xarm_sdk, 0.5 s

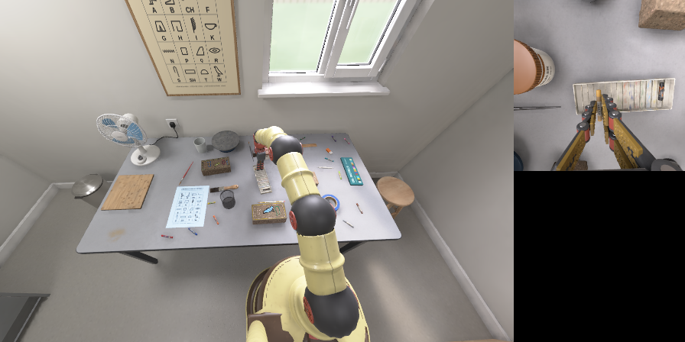R 786 132 61, -1 1 -100, -99 -17 1, 10. Base. Head -3 53. Camera 57 189 992, 60 -3 -80, -5 -100 0
arm.set_servo_cartesian([785.7, 132.5, 60.5, 179.6, 0.5, -80.4])
arm.set_gripper_position(63)
base.move(0.0, 0.0, 0.0)
head.move(-2.9, 52.8)

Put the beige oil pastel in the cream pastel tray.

arm.set_servo_cartesian([792.2, 129.8, 58.7, 179.8, 0.5, -79.7])
arm.set_gripper_position(48)
base.move(0.2, -0.1, 0.0)
